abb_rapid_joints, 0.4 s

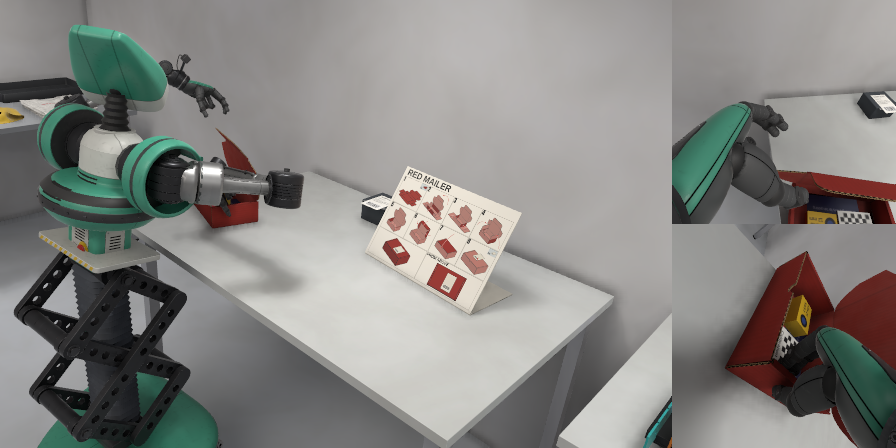R joints 88 34 -97 121 37 -61 32, 447 30 54, 33 -18 -93, 48 88 0, 3, tips 13 35 124, 23 52 125, 5 54 125, -10 43 56, -22 42 51. L joints 92 65 -61 87 103 -63 34, 606 262 316, 1 -65 -76, -100 -2 0, 76, tips 15 -1 125, 24 -92 125, 7 -92 126, -10 -41 66, -21 -39 59. Torso joints 220. Base. Camera -749 -1347 858, 72 55 -42, 63 -77 6
T_ROB_R: MoveAbsJ [88.3,33.7,-97.1,120.9,37.5,-61.3,32.0], vmax, fine, tool0;
T_ROB_R: g_MoveTo 3.3;
T_ROB_R: Set_thumb [12.8,34.5,123.8];
T_ROB_R: Set_index [22.8,51.8,125.3];
T_ROB_R: Set_middle [5.3,53.9,124.9];
T_ROB_R: Set_ring [-10.0,42.7,56.2];
T_ROB_R: Set_little [-22.2,41.9,51.1];
T_ROB_L: MoveAbsJ [92.0,64.8,-61.2,86.5,102.8,-62.5,34.3], vmax, fine, tool0;
T_ROB_L: g_MoveTo 76.1;
T_ROB_L: Set_thumb [14.7,-1.2,124.6];
T_ROB_L: Set_index [23.9,-92.2,125.1];
T_ROB_L: Set_middle [6.5,-92.4,125.6];
T_ROB_L: Set_ring [-9.9,-40.6,66.1];
T_ROB_L: Set_little [-21.4,-38.6,59.1];
Set_torso [219.9];
Set_base [0.0,0.0,0.0];

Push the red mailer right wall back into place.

T_ROB_R: MoveAbsJ [90.7,43.9,-98.5,121.2,46.4,-49.1,15.3], vmax, fine, tool0;
T_ROB_R: g_MoveTo 0.0;
T_ROB_R: Set_thumb [18.5,69.9,105.7];
T_ROB_R: Set_index [18.0,30.6,113.8];
T_ROB_R: Set_middle [5.0,39.7,116.8];
T_ROB_R: Set_ring [-10.2,42.1,56.0];
T_ROB_R: Set_little [-21.8,41.9,51.1];
T_ROB_L: g_MoveTo 75.7;
T_ROB_L: Set_thumb [15.0,-0.5,124.6];
T_ROB_L: Set_index [23.9,-92.4,125.1];
T_ROB_L: Set_middle [5.7,-92.1,124.8];
T_ROB_L: Set_ring [-10.0,-40.8,66.1];
T_ROB_L: Set_little [-21.2,-38.6,59.1];
Set_base [0.1,0.0,0.0];
